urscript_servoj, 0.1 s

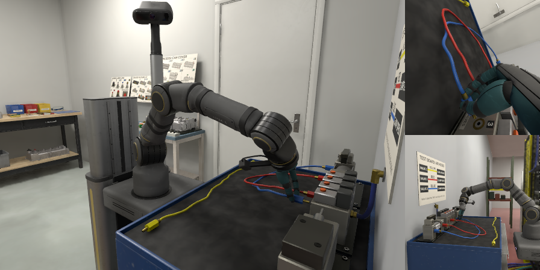R joints 24 36 19 72 33 74 -123, 555 30 58, 27 10 -96, -18 98 5, 10, tips 12 27 105, 19 49 106, 3 49 105. Torso joints 540. Base. Camera 697 -537 324, -58 79 -20, 80 60 0
servoj([0.4113, 0.6293, 0.3395, 1.2646, 0.5712, 1.3003, -2.1409])
rq_move(224)
set_thumb([0.012, 0.027, 0.105])
set_index([0.019, 0.049, 0.106])
set_middle([0.003, 0.049, 0.105])
set_torso([0.540])
set_base([0.000, 0.000, 0.0000])

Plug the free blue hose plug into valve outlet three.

servoj([0.4076, 0.6386, 0.3404, 1.2533, 0.5659, 1.3032, -2.1478])
rq_move(255)
set_thumb([0.013, 0.041, 0.100])
set_index([0.018, 0.041, 0.103])
set_middle([0.004, 0.045, 0.103])
set_base([0.000, 0.000, 0.0001])
